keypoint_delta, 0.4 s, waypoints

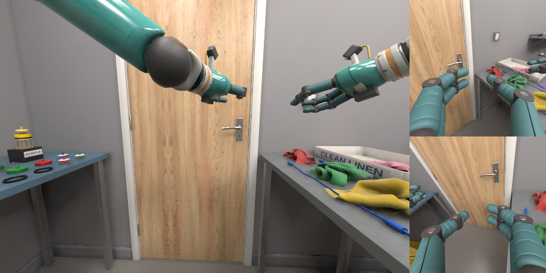R 277 -36 401, -39 36 85, 92 19 34, 32, tips 0 -25 146, 12 24 147, -12 24 147. L 79 -61 429, 58 10 81, 80 7 -59, 31, tips 0 25 145, 12 -24 147, -12 -24 147. Base. Camera 240, 0 14 99, 100 0 0

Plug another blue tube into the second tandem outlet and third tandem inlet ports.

R587510448442497434414529440t500500500i500500500m500500500 L500501500497499503504500498t500501500i500500500m500500500 B500500500
